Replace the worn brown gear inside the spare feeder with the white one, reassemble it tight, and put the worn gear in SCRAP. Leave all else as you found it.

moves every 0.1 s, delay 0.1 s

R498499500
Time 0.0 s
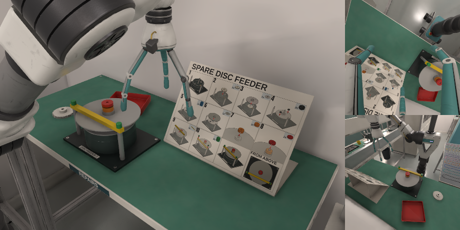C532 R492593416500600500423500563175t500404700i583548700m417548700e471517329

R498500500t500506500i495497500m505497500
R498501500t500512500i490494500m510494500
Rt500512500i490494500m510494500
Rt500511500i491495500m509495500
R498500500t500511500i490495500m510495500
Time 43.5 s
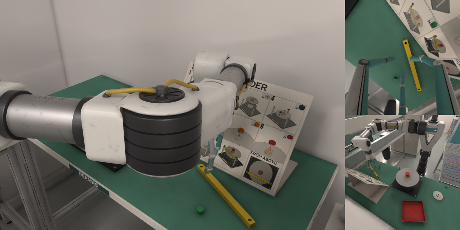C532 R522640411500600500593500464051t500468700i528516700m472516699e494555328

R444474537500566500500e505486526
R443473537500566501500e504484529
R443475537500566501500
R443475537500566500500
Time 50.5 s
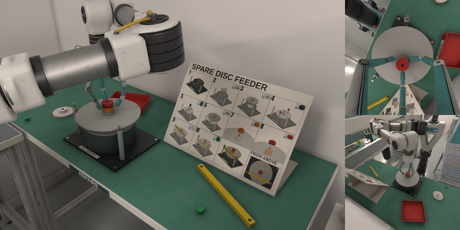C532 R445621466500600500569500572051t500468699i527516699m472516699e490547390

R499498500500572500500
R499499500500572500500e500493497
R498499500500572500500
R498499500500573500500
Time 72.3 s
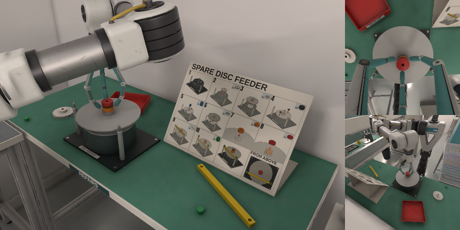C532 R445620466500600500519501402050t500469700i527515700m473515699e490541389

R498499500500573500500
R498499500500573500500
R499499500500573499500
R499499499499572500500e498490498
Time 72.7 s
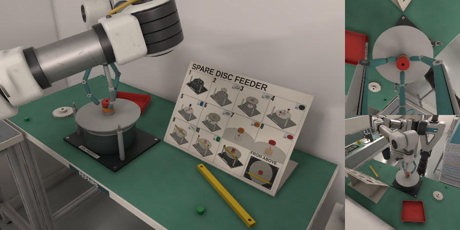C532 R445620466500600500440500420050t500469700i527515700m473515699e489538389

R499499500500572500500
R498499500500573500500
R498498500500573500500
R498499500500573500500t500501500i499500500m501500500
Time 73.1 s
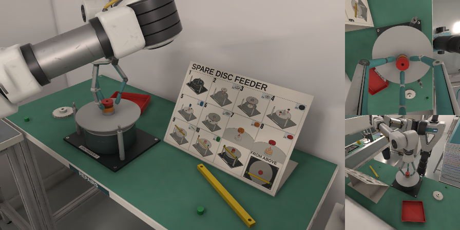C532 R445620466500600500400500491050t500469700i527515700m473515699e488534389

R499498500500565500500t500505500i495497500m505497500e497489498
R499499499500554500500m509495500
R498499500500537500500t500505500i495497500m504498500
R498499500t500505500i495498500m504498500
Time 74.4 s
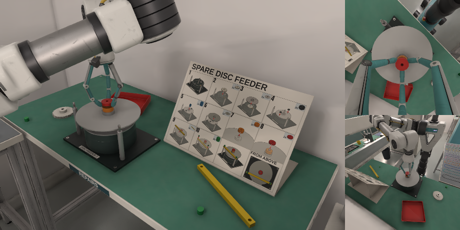C532 R445620466500600500409500541033t500476699i518512699m480511699e487531389

R499498500500428499500i486489495
R499498500500427499500
R499499500500427500500
R499499500500428500500
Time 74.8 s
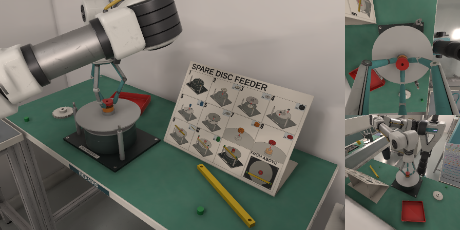C532 R445620466500600500408500460033t500476699i519512699m481511699e488534389

R499498500500428500500e504509497
R499498500500428500500t500513496i484488493m518490493
R499499501501427500500t500514496i482486493m520489493
R499499501501427500500
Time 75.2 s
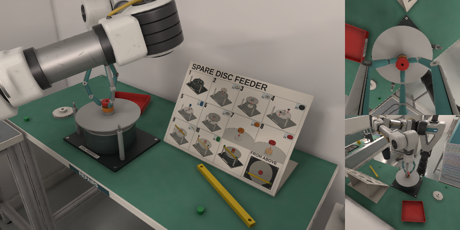C532 R445620466500600500458500409033t500477699i519512699m480512699e489538389

R499498501501427500500e502508499
R498498501500427500500i482486492m521488492
R498499501500427500500
R498499501501427500500
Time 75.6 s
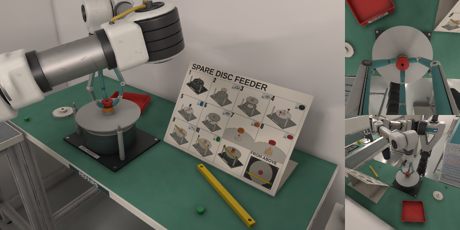C532 R445620465500600500549500413033t500477699i519512699m481512699e490541389

R498498501501427500500e502509499
R498498501501427500500
R497498501500427500500
R497499501500428500500e501506500
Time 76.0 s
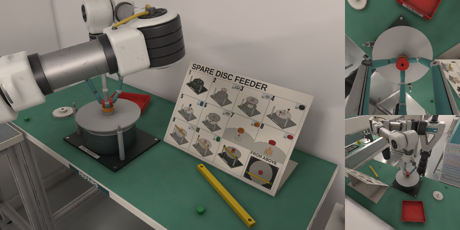C532 R445620466500600500598500478033t500477699i519511699m481512699e490544389

R497499501500428500500
R497499501500427500500
R497499501500427500500
R497499500500427500500e502507498
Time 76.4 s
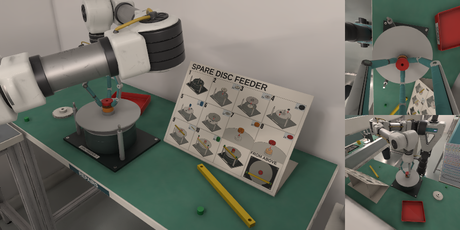C532 R445620466500600500582500557033t500477699i519511699m481512699e490546390

R497499500500427500500
R497499500500430500500
R497499500500440500500
R497499500500454500500e502504498
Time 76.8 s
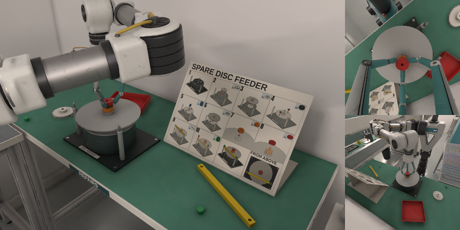C532 R445620466500600500514500599033t500477699i519511699m481512699e491548390

R497499500500472500500
hold
hold
hold
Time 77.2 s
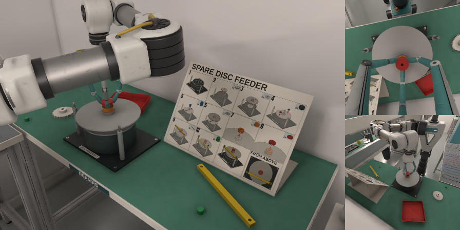C532 R445620466500600500481500598033t500476699i519511699m481512699e491549390

hold
R498494499t500513496i484488494m518489493
R497488499t500511497i487489495m516490494
R494479500500505500500t500510498i488490496m514491495
R489473502500510500500t500509498i489492497m512493496
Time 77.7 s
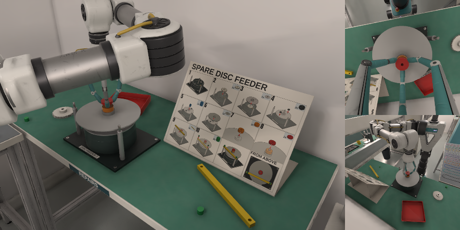C532 R445619466500600500481500598033t500476699i520510699m481511699e491548390

R476475508499517500500t500509498i489493497m510494497
R461481514499521500500t500508498i489494497e485485527
R448493518500524500500i490494497m509494497e480489536
R441504521500525500500e477493540
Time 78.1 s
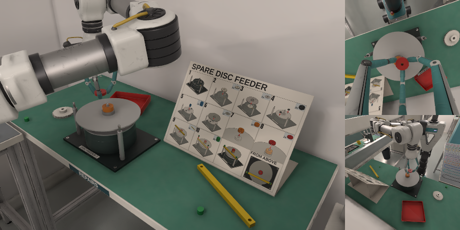C532 R439611468500600500497500600034t500475699i521510699m481511699e488544395

R438513521500525500500i490494497m508494497
R437517521500525500500
R437519521500525500500m508494498
R439522520501525500500t500507498
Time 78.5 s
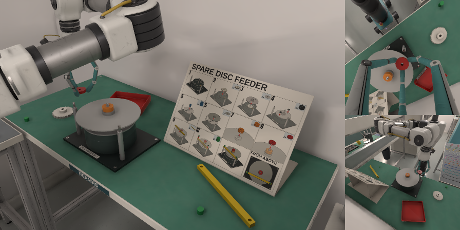C532 R419614475500600499525501597034t500475699i521510699m481511699e479542410

R442528519501525500500
R446535518501525500500
R448540517501525500500
R450543517501525500500e465519532
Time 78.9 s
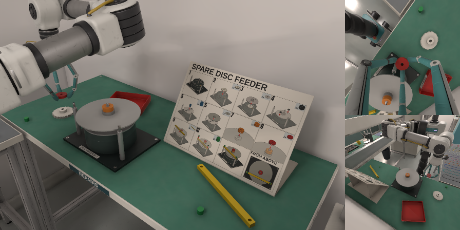C532 R400623482500600499552501585034t500475699i520510699m481511699e467545425

R450544516501525501500e464520530
R450543517501525500500
R451542516501525500500
R454541515501525500500
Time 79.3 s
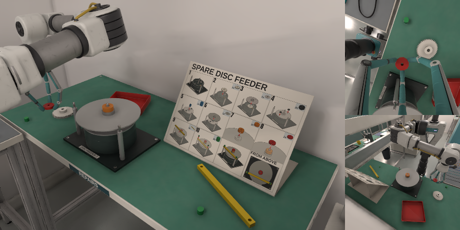C532 R384638488500600499575500567034t500475699i520510699m481511699e454551436

R462538512501525500500
R472535509501525500500
R483528505501525501500
R492521502501524500500t500505499i493496498m506496498
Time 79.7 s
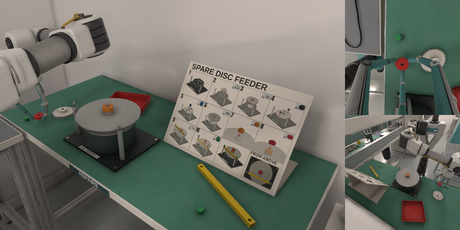C532 R371651493500600499591500542034t500475699i520510699m481511699e442559443

R497513500501517500500t500502499i498499499m502499499
R498507500t500499500i501500500m499500500
Rt500499500i501500500m499501500
Rt500498500i502501500m499501500
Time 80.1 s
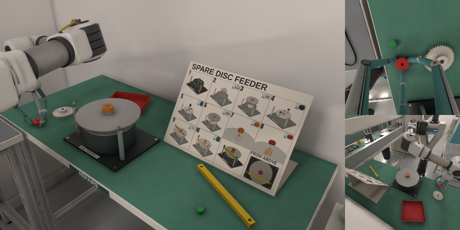C532 R369657494500600500597500522035t500475699i521511699m480511699e439562444

Rt500498500i503501500m498501500
Rt500494500i507504500m493504500
Ri508505501m491505501
Ri508506501m491505501
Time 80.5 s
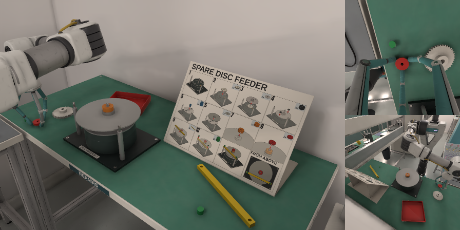C532 R368657494500600500598500521041t500471699i523512699m478513699e439562444

R500497499i506505501m493504501
R500488499t500500501m494503501
R502476498500502500500t500499500i500501500m499501500
R508463496500509500500t500504500i492495499m508495499
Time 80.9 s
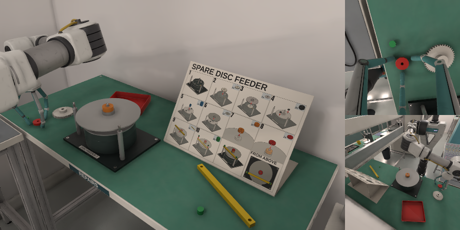C532 R369657494500600500598500521056t500467699i530518700m470517699e440562444

R518456493500516500500t500501500i500499500m501500500
R532454488500522500500i500499500m501500500
R542454484500524500500i501501500m499501500
R549455482500525500500m501499500
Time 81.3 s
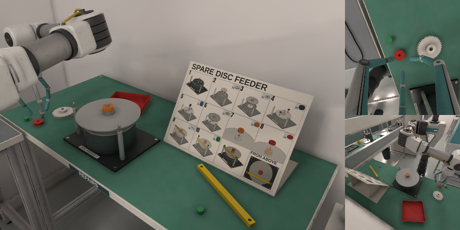C532 R374644492500600501600500507052t500469699i529516699m472517699e446554441

R550455481499525500500
R551455481499525500500
R551456481499525500500
R553460481499525500500
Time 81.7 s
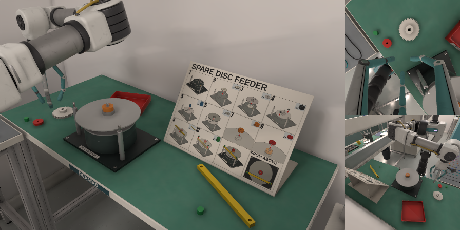C532 R391629486500600501597501478051t500468699i528516699m472516699e460545430

R555465479499525500500e536480458
R558472479499525499500e536484455
R560477478499525499500e535486452
R562481477499525499500
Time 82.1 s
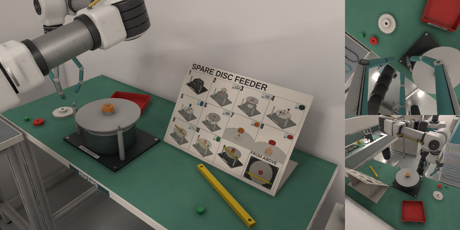C532 R410617479499600501587501450051t500468699i528516699m472516699e473538416

R562483477499525500500
R560486477500525500500
R556493479500525500500
R547507483500525499500
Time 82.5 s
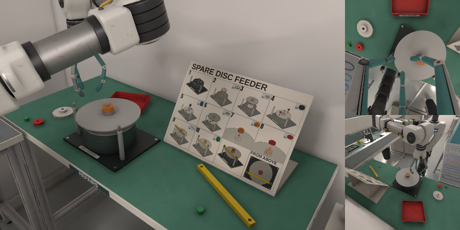C532 R431611471499600501569501427051t500468699i528516699m472516699e484536399

R534520488499523499500
R519530493499516499500
R508532497499509499500e506513494
R502528499e504512498
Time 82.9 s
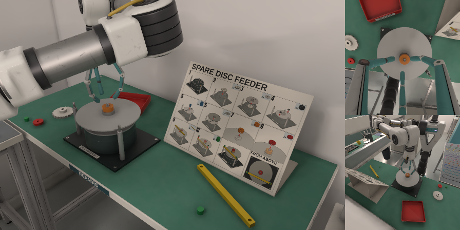C532 R444616466500600500548501412051t500468699i528516699m472516699e489539390

R499520500t500504500i497498500m503498500e502508500
R498512500t500509500i492495500m508495500
Rt500502500i497498500m503498500
R498502500t500501500
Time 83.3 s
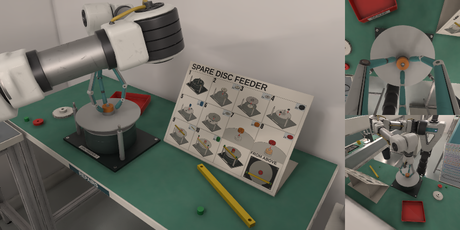C532 R445624466500600500545500411043t500473699i525514699m476514699e489541390

Rt500503500i498499500m503499500
Rt500504499i496498499m504498499
Rt500501500i500500501m501500500
Rt500501500i501500500
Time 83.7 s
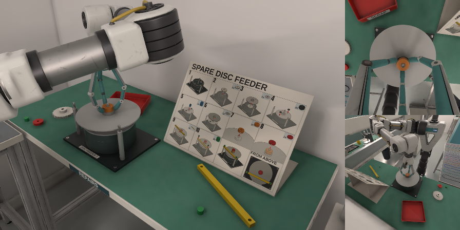C532 R445625466500600500545500411036t500477699i522513699m479512699e489542390

Rt500503500i495497499m505497499
Rt500508498i489494497m511494497
Rt500510497i486492496m514492496
R499496500t500508497i489493496m512493496
R499491500t500507498i490494497
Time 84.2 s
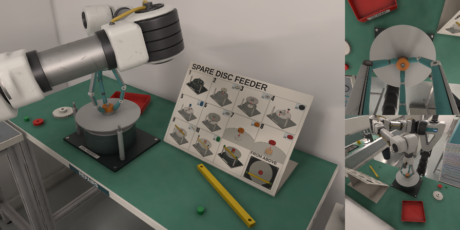C532 R445625466500600500545500411033t500479699i520512699m480512699e489542390

R498482500m510493497
R498473500t500506499i491494497m510494497
R495466505500506500500
R490463511500513500500
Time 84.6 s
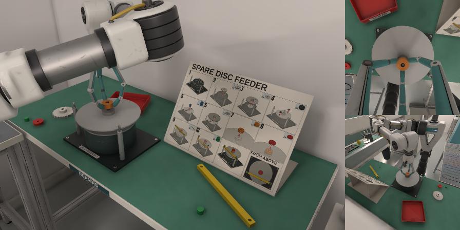C532 R445620466500600500545500411032t500479699i520512699m480511699e489540390

R481473523500519500500i492495497m509495497
R474488533500523500500
R469505540500524500500e477497542
R467518544500525500500e475502544
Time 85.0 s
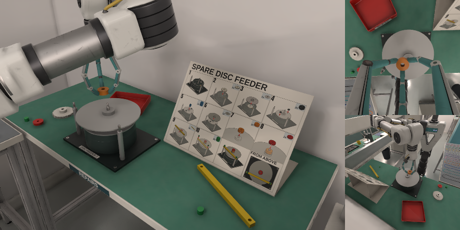C532 R442611470500600500531500405032t500478699i520511699m480511699e485535396

R466526544500525500500
R465529544501525500500
R466530544501525499500
R466530544501524499500
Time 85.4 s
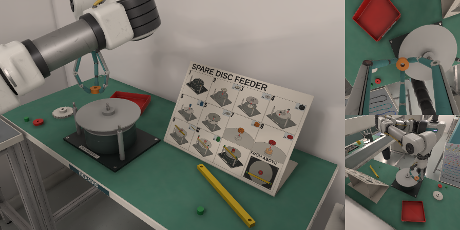C532 R430619487500600499499499400032t500478699i520511699m481511699e476537412

R466530544501524499500
R466532543501525500500
R467532543501525500500
R467532543501525500500i492495498m508494497
